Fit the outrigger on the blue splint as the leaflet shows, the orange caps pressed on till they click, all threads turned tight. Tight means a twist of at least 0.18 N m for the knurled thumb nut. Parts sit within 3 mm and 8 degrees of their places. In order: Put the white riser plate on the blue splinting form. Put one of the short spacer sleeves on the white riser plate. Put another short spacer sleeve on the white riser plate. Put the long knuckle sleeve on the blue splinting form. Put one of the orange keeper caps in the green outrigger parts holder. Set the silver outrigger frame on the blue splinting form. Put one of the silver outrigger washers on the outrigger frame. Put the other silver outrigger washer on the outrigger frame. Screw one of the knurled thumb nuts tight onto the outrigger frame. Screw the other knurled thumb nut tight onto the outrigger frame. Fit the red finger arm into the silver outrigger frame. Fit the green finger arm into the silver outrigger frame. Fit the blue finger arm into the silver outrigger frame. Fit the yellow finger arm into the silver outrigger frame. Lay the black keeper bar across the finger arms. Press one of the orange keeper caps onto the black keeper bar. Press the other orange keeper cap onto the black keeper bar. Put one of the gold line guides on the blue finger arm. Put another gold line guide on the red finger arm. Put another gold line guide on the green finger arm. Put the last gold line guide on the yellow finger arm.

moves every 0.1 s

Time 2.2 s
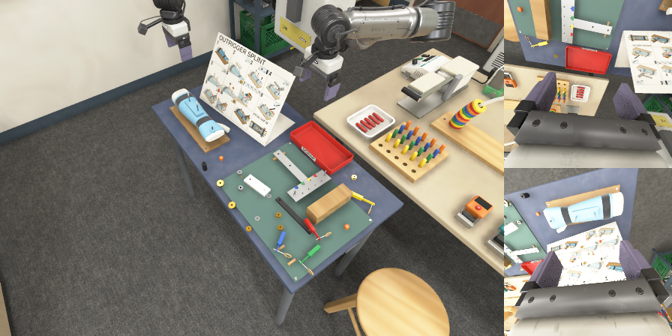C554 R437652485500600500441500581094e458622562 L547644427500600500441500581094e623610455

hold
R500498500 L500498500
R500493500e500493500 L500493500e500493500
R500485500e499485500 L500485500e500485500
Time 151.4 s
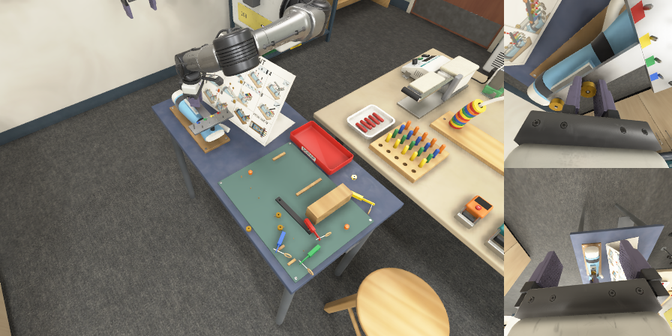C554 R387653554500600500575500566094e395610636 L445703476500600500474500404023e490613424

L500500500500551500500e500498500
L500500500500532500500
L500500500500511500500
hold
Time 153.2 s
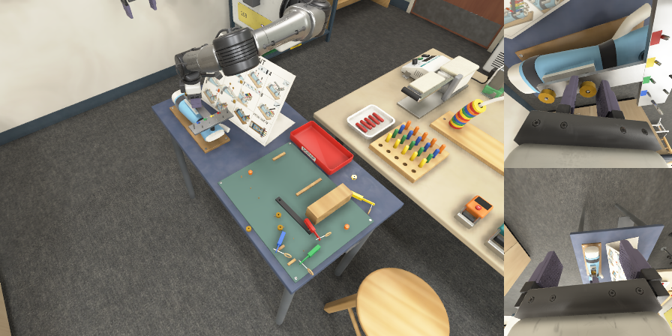C554 R387653554500600500575500566094e395609636 L445703476500600500529500404032e490614424

L500500500500445500500
L500500500500445500500e500500500
L501500500500446500500
L501500500500446500500
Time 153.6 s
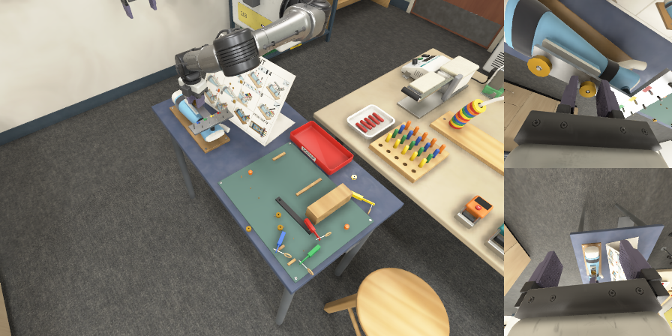C554 R387653554500600500575500566094e395609636 L445703476500600500590500457032e491614423

L500500500500446500500e500500500
L500500500500446500500
L500500500500446500500e500500500
L500500500500446499500
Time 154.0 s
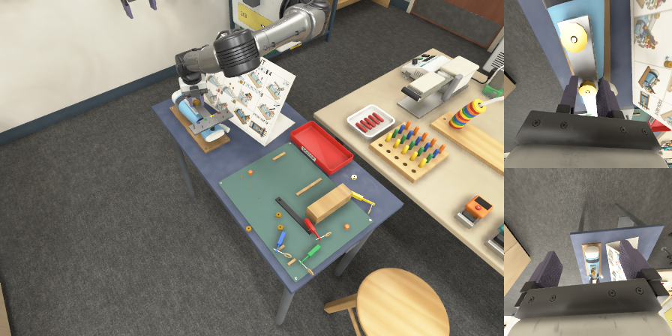C554 R387653554500600500575500566094e395610636 L445703476500600500593500536032e491614423

L500500500500445499500
L500500500500446500500e500500500
L500500500500446500500
L500500500500446500500
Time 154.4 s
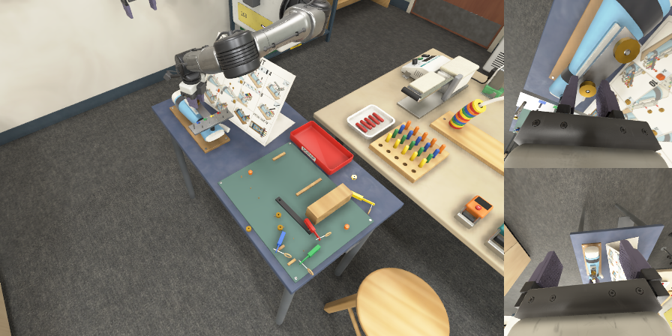C554 R387653554500600500575500566094e395610636 L445703476500600500537500593032e491615423

L500500500500445500500e500501500
L500500500500446500500
L499500500500446500500
L500500500500445500500e500501500
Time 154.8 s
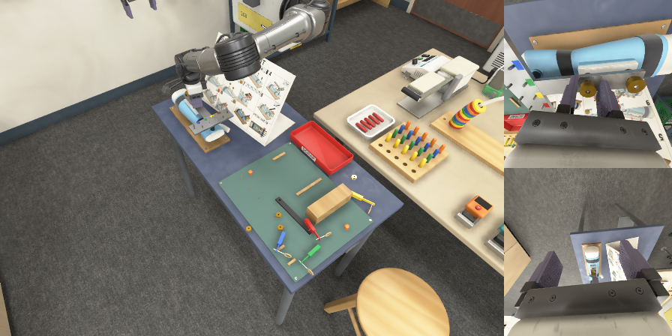C554 R387653554500600500575500566094e395610636 L445703476500600500457500590032e491616423

L500500500500445500500
L500500500500446500500
L500500500500446500500e501501499
L500500500500446500500
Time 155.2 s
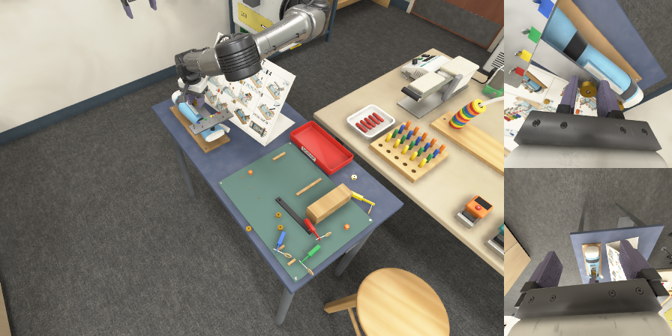C554 R387653554500600500575500566094e395610636 L445703476500600500404500529032e492617422

L500500500500446500500
L500500500500449500500e500501500
L500500500500468500500
hold
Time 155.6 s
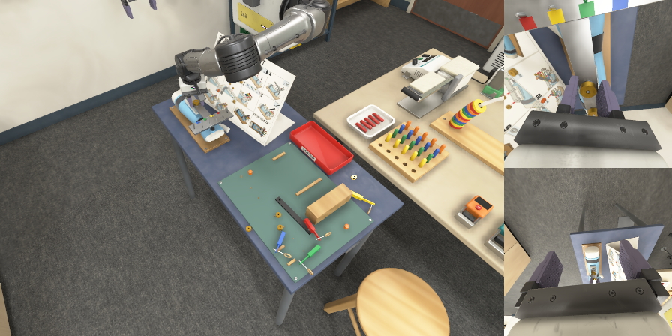C554 R387653554500600500575500566094e395610636 L445703476500600500404500472032e492617422

hold
L500500500500500500500
hold
L500500500500500500468
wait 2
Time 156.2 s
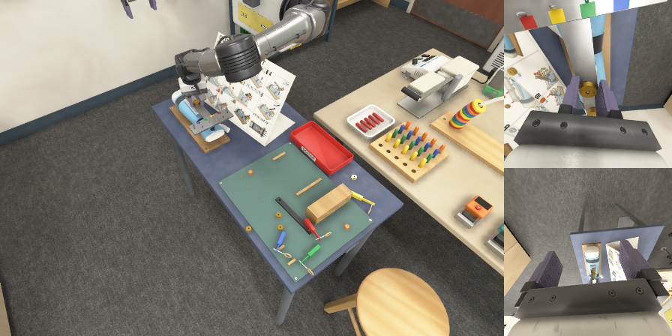C554 R387653554500600500575500566094e395610636 L445703476500600500404500471025e492617422

hold
hold
hold
L500500501500504500500
L500500501500523500500
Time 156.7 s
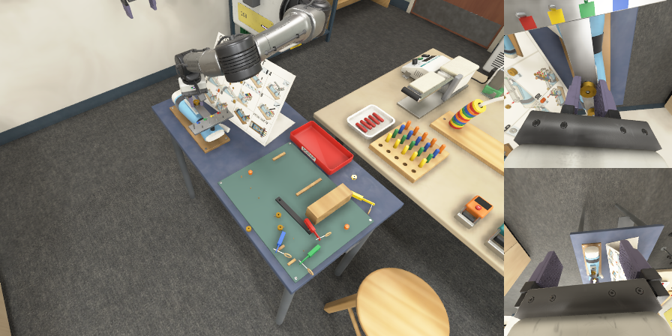C554 R387653554500600500575500566094e395610636 L445703476500600500404500473025e492617422

L500500501500543500500
L500500501500552500500e499497501
L500500501500554500500
L500500501500554500500e499497501
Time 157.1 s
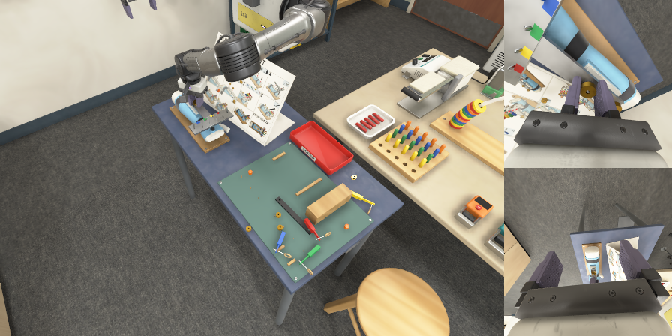C554 R387653554500600500575500566094e395610636 L445703476500600500410500544025e491617422

L501500500500554500500
L501500500500554500500e499495502
L501500500500555500500
L501500500500554500500
